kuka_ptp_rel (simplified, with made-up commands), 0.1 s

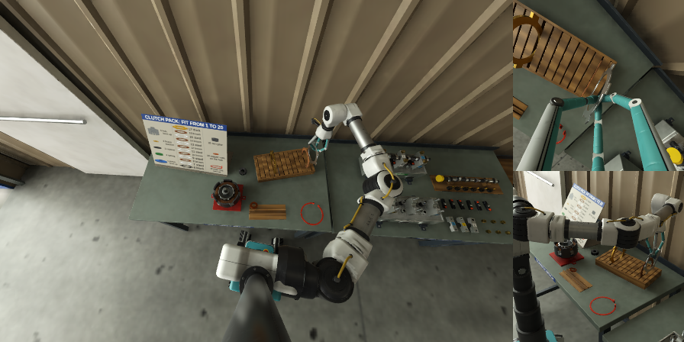R joints 85 34 -83 60 -96 91 -86, 671 -216 190, 1 0 -100, 36 -93 0, 0, tips 0 -5 199, 4 2 200, -4 2 199. Torso joints 461. Base. Camera 42 5 1114, 41 9 -91, 20 -98 0

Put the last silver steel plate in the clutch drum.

PTP_REL {A1 -0.35, A2 3.34, A3 0.20, A4 5.30, A5 0.31, A6 0.21, A7 1.95}
GRIP(2.5)
